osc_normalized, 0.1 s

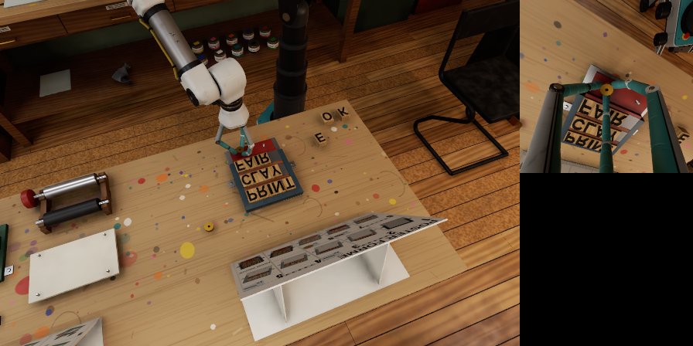R 148 -594 25, 3 1 -100, 63 78 3, 19, tips 0 -15 198, 14 9 198, -13 8 199. Base. Camera 559 -1060 839, -32 44 -84, 83 55 -3

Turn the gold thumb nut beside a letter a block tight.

[0.000, 0.000, 0.000, 0.008, 0.005, -0.324, 0.95, 0.000, 0.000, 0.000, 0.000, 0.000, 0.000, 0.000, 0.000, 0.000, 0.000, 0.000, 0.000]
